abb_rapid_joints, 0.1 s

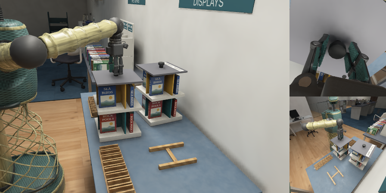R joints 135 72 58 115 -73 -95 -148, 610 -426 377, 1 1 -100, -13 99 1, 49. Torso joints 603. Base. Camera 275 -1562 725, 38 84 -39, 92 -40 4
MoveAbsJ [135.2,71.8,58.4,114.6,-73.2,-94.6,-147.8], vmax, fine, tool0;
g_MoveTo 48.6;
Set_torso [603.5];
Set_base [0.0,0.0,0.0];

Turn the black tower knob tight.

MoveAbsJ [135.1,71.7,58.4,114.5,-73.2,-94.5,-151.8], vmax, fine, tool0;
